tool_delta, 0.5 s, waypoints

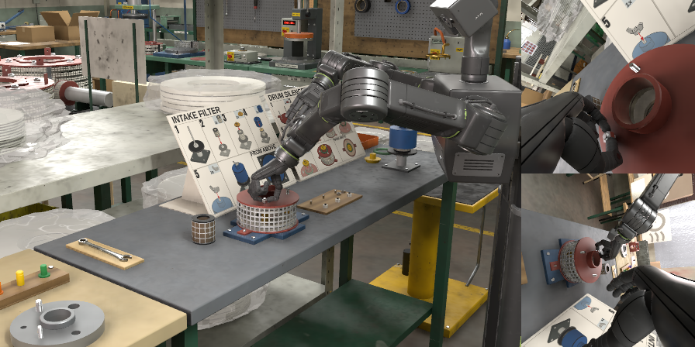R 108 382 1815, -52 84 14, -27 0 -96, 72, tips 13 -3 104, 18 82 105, 4 81 105, -11 82 102, -23 82 89. L 13 530 1557, -1 98 -19, 99 -1 -13, 2, tips 15 -29 91, 16 -50 91, 6 -36 57, -8 -34 51, -17 -33 46. Base. Camera 614, 0 28 96, 100 -1 0

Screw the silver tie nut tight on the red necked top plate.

R500501500500500500499t500499500i500500499m500501500r500499500l500500500 L498497498516500577498t500496498i500504498m500500496r500499497l500499497 B500500500
